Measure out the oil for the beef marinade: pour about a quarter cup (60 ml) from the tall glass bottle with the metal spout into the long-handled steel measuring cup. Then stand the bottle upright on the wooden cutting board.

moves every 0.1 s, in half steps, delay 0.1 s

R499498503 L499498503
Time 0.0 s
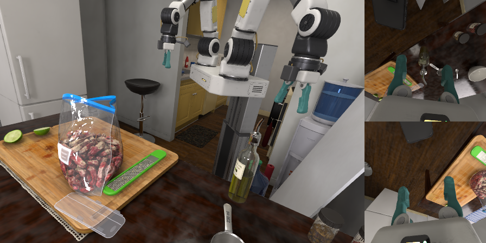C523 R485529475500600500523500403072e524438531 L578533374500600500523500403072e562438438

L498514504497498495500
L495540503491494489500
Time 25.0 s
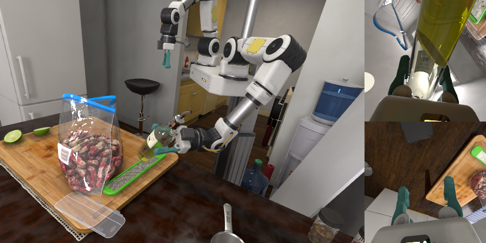C523 R485529475500600500523500403072e524438531 L485565371405490471520552417060e571500392

L457486572469526494500e473494496
L457492572471526493500
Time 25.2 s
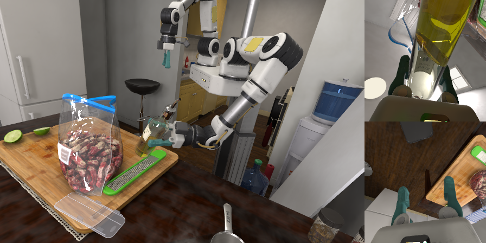C523 R485530475500600500523500403072e524438531 L482564376403489479514545412060e570500392

L457494572473528492500
L458500574472528490500
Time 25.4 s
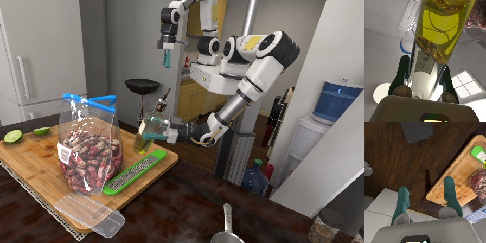C523 R485529475500600500523500403072e524437530 L477563383401490488507535407060e567499391

L459500573473528489500
L459504573475528488500
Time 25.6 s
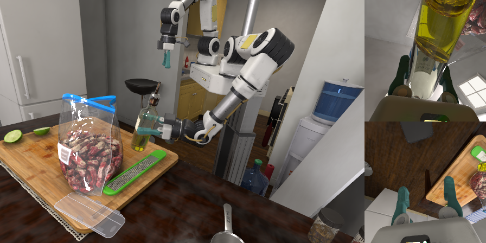C523 R485529475500600500523500403072e524437530 L471564392400494501497523403060e561497391

L460508570474528486500e459486503
L462510569476528485500
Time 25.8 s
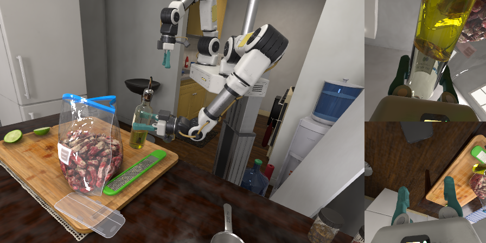C523 R485529475500600500523500403072e524438530 L467565399401500511489515402060e556496391

L466512564477526484500
L470516556477522484500
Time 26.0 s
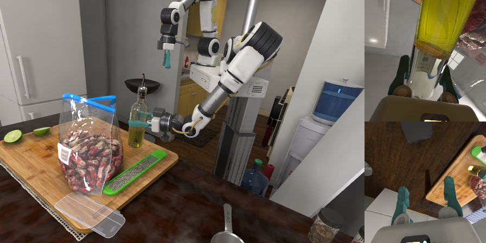C523 R485529475500600500523500403072e525438531 L463566405402506520480508402060e552494392

L477524544480518484500
L487530528487512487500
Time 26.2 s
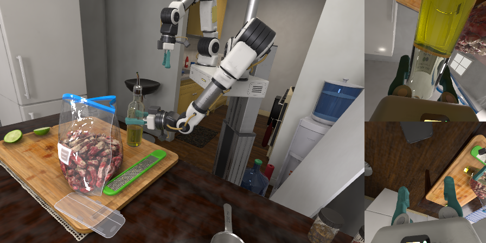C523 R485529475500600500523500403072e525438531 L460569410404513526474502403060e548493393

L496532515493506493500
L501528509
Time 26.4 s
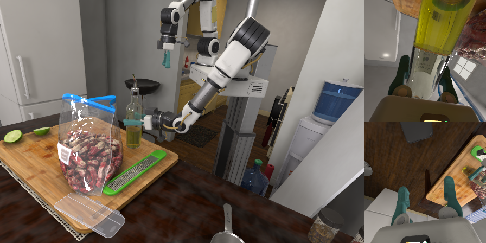C523 R485529475500600500523500403072e525438531 L459572411405517528472500404060e546493393

L502518503
L502508503
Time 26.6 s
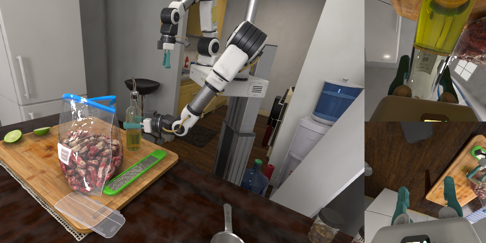C523 R485529475500600500523500403072e525438531 L459575412406517528471500404060e545496393

hold
hold
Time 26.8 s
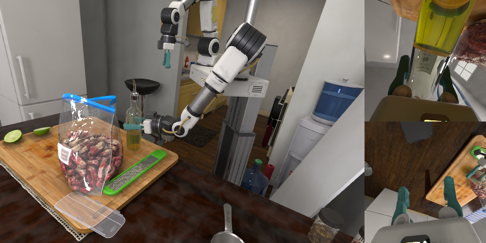C523 R485529475500600500523500403072e525438531 L459575412406517528472500404060e544497393

hold
L502502503500500500512
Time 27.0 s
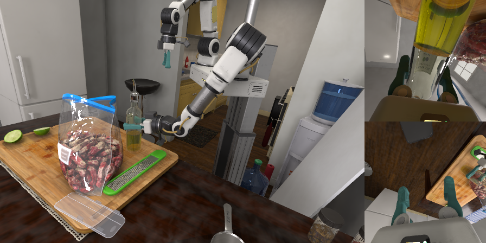C523 R485529475500600500523500403072e524438531 L459575412406517528472500404060e544497393

hold
hold
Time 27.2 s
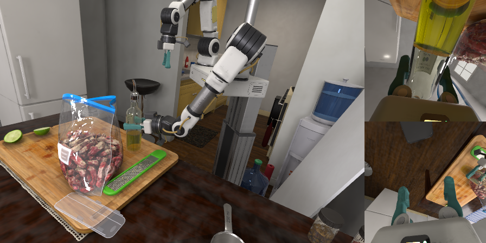C523 R485529475500600500523500403072e524438531 L459575412405517528472500404060e544497393

hold
L501498502
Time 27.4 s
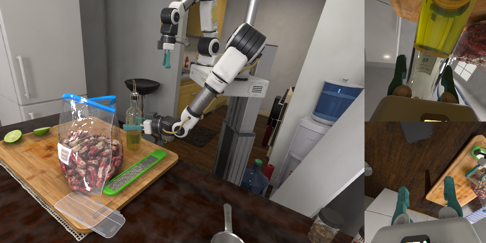C523 R485529475500600500523500403072e524438531 L459576412406517528471500404072e544497393

hold
L506496501
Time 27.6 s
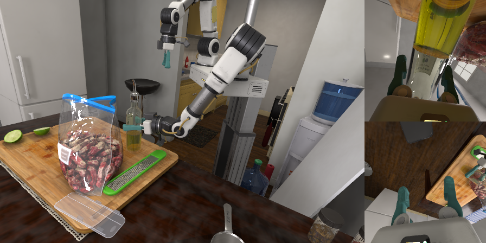C523 R485529475500600500523500403072e524438531 L459576412406517528472500404072e544497393

L524490496
L545482489
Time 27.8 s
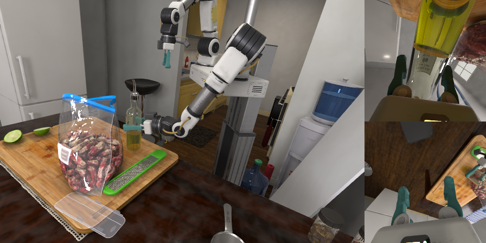C523 R485529475500600500523500403072e525438531 L461575411406517528471500404072e545496393

L569474481e545466496
L585466477
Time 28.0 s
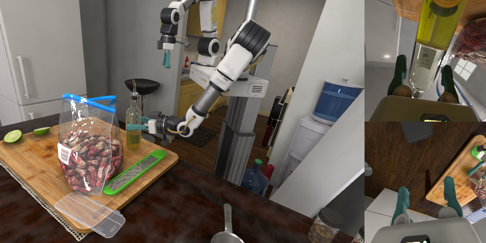C523 R485529475500600500523500403072e524438531 L467573409406517528472500404072e549493392

L593458474
L590454476
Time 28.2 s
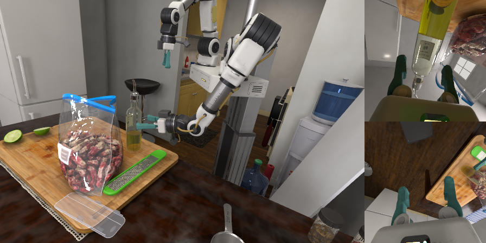C523 R485529475500600500523500403072e524438531 L474570407405517528472500404072e552490392

L573458480
L556466487
